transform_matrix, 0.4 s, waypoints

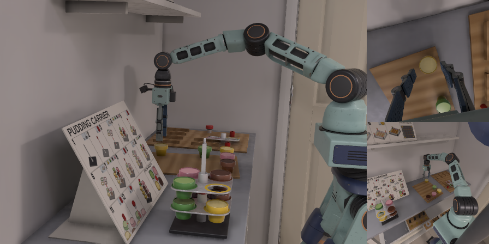R 659 -169 95, 0 -1 -100, -1 -100 1, 67. Base. Camera 368 1407 474, 13 -97 -20, -99 -14 3
matrix: 1.000 -0.010 0.004 0.659 -0.010 -1.000 -0.007 -0.169 0.004 0.007 -1.000 0.095; gripper: 0.067
base: 0.000 0.000 0.000

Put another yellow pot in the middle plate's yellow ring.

matrix: 1.000 -0.010 0.004 0.660 -0.010 -1.000 -0.007 -0.171 0.004 0.007 -1.000 0.060
